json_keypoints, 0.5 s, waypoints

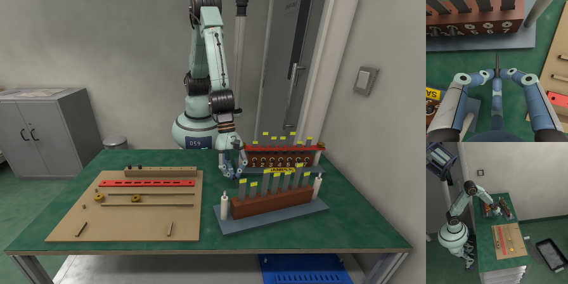R 492 144 75, 37 15 -92, -25 -94 -25, 8, tips 0 -14 146, 11 7 146, -7 4 144. Base. Camera 1039 66 493, -88 1 -47, 1 100 0
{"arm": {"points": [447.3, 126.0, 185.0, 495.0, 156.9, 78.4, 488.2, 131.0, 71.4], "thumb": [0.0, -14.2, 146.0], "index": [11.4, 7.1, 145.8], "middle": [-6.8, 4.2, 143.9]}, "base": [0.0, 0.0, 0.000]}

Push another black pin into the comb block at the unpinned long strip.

{"arm": {"points": [437.1, 182.6, 153.0, 509.8, 211.5, 61.4, 506.7, 192.7, 55.2], "thumb": [0.0, -9.7, 144.0], "index": [6.9, 1.8, 142.7], "middle": [-6.1, 3.7, 143.6]}}
